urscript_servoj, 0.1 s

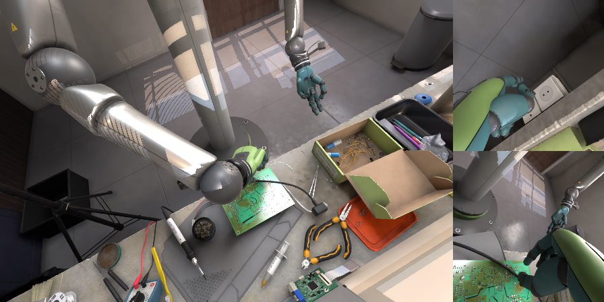R joints 28 27 -44 57 83 -76 -131, 466 -193 638, 19 17 -97, -64 77 1, 4, tips 15 33 124, 16 61 125, 6 44 74, -10 40 66, -21 39 59. L joints 10 32 -73 53 -114 -28 -16, 421 236 554, 90 -43 6, -6 2 100, 33, tips 33 -83 87, 24 -129 112, 4 -133 118, -9 -31 78, -18 -33 72. Camera 651 -344 1150, -48 25 -84, 68 71 -18
servoj([0.4958, 0.4680, -0.7618, 0.9881, 1.4423, -1.3256, -2.2851]) # right
rq_move(245) # right
set_thumb([0.015, 0.033, 0.124]) # right
set_index([0.016, 0.061, 0.125]) # right
set_middle([0.006, 0.044, 0.074]) # right
set_ring([-0.010, 0.040, 0.066]) # right
set_little([-0.021, 0.039, 0.059]) # right
servoj([0.1679, 0.5621, -1.2676, 0.9230, -1.9954, -0.4862, -0.2866]) # left
rq_move(167) # left
set_thumb([0.033, -0.083, 0.087]) # left
set_index([0.024, -0.129, 0.112]) # left
set_middle([0.004, -0.133, 0.118]) # left
set_ring([-0.009, -0.031, 0.078]) # left
set_little([-0.018, -0.033, 0.072]) # left

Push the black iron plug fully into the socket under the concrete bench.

servoj([0.5203, 0.4247, -0.7691, 0.8891, 1.4377, -1.3203, -2.3490]) # right
rq_move(239) # right
set_thumb([0.015, 0.031, 0.125]) # right
set_index([0.015, 0.063, 0.126]) # right
set_ring([-0.010, 0.040, 0.067]) # right
rq_move(166) # left
set_thumb([0.038, -0.083, 0.086]) # left
set_index([0.025, -0.129, 0.111]) # left
set_middle([0.004, -0.134, 0.118]) # left
set_little([-0.018, -0.032, 0.073]) # left
